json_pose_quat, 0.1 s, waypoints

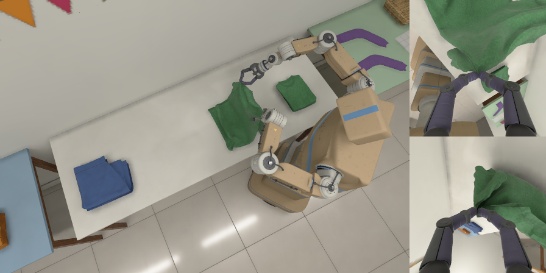R 599 -148 260, 53 36 -77, -85 29 -44, 0, tips 0 -9 145, 0 7 145. L 380 9 261, 7 -40 -91, 55 -75 37, 0, tips 0 10 144, 0 -7 144. Base. Camera 400 632 1512, 17 -28 -94, -88 -47 -2
{"right": {"position": [0.599, -0.148, 0.260], "rotation": [0.339, -0.596, 0.727, -0.028], "gripper": 0.000, "thumb": [0.000, -0.009, 0.145], "index": [0.000, 0.007, 0.145]}, "left": {"position": [0.380, 0.009, 0.261], "rotation": [0.207, 0.934, 0.290, -0.029], "gripper": 0.000, "thumb": [0.000, 0.010, 0.144], "index": [0.000, -0.007, 0.144]}, "base": [0.000, 0.000, 0.000]}

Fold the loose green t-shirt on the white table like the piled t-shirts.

{"right": {"position": [0.597, -0.150, 0.261], "rotation": [0.344, -0.594, 0.726, -0.032], "thumb": [0.000, -0.001, 0.141], "index": [0.000, -0.005, 0.139]}, "left": {"position": [0.378, 0.007, 0.262], "rotation": [0.211, 0.933, 0.292, -0.026], "thumb": [0.000, -0.009, 0.134], "index": [0.000, 0.021, 0.127]}}
